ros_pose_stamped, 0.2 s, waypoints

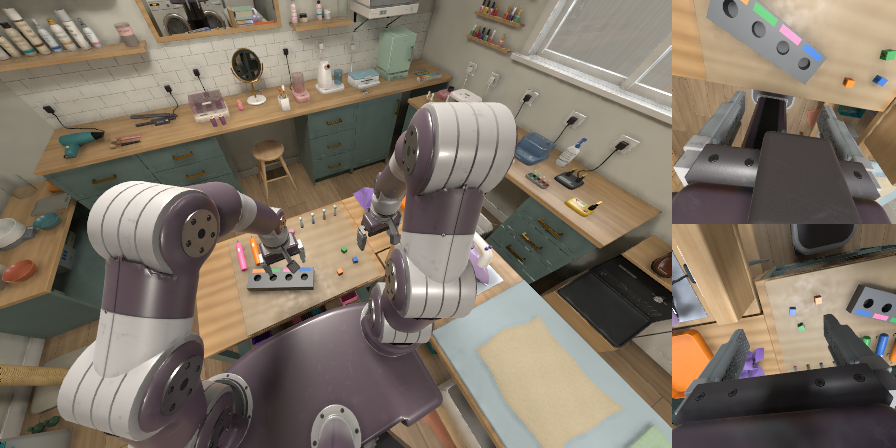R 288 -298 278, 0 0 -100, 0 100 0, 94. L 350 -21 229, 0 0 -100, 0 -100 0, 94. Base. Camera 8 -32 865, 53 -25 -81, -42 -91 0
right_pose: {position: {x: 0.2884, y: -0.2977, z: 0.2776}, orientation: {x: 0.000, y: -1.000, z: -0.001, w: 0.001}}
right_gripper: {position: 0.0940}
left_pose: {position: {x: 0.3501, y: -0.0209, z: 0.2288}, orientation: {x: 1.000, y: 0.000, z: 0.000, w: 0.000}}
left_gripper: {position: 0.0940}
base: {forward: 0.0000, left: 0.0000, turn_left: 0.000}

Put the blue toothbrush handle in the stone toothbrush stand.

right_pose: {position: {x: 0.2880, y: -0.2977, z: 0.2774}, orientation: {x: 0.000, y: -1.000, z: 0.000, w: 0.001}}
left_pose: {position: {x: 0.3688, y: -0.0160, z: 0.2142}, orientation: {x: 1.000, y: 0.000, z: 0.000, w: 0.000}}
base: {forward: -0.0002, left: 0.0002, turn_left: 0.000}
